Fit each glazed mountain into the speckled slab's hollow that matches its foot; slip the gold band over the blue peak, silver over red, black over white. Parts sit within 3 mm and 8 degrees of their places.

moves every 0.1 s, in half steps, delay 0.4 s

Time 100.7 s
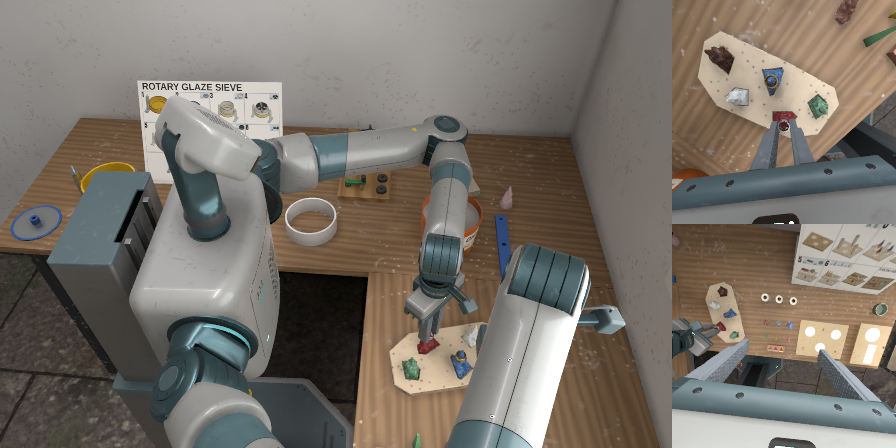C547 R551681333500600500486500401128e508638264 L545764412500600501427501431020e555696495

hold
hold
hold
L498498501500500500516
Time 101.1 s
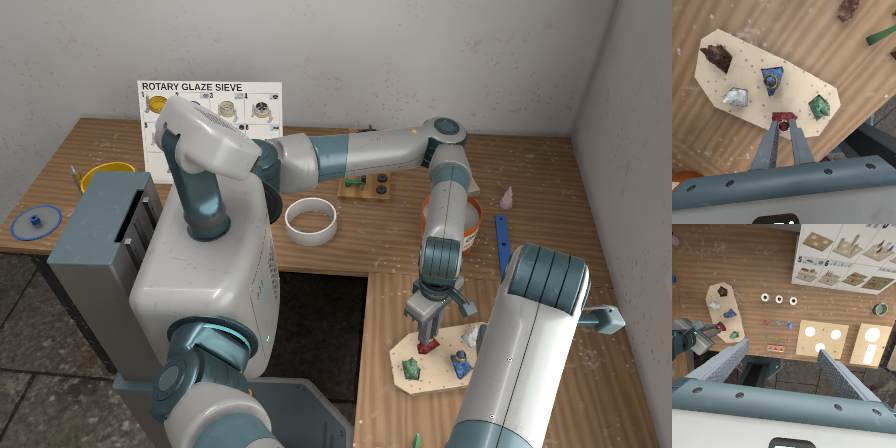C547 R551681333500600500486500401128e508638264 L545766412500600501427501431020e555698495

hold
hold
hold
L498492501
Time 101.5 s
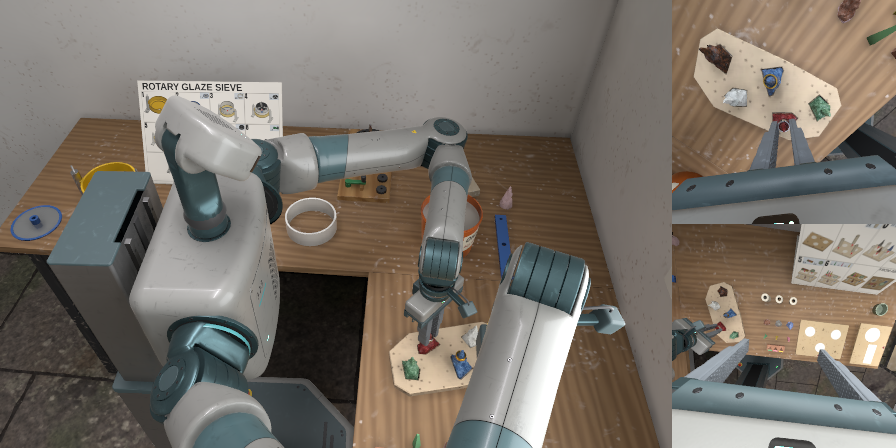C547 R551681333500600500486500401128e508638264 L545766412500600501427501431035e555698495

L498478501500498500500
L501456509500492500500
L507428524500486500500e496446525
L518418550500476500500e484440556
L532422581500468500500
L544442609500462500500
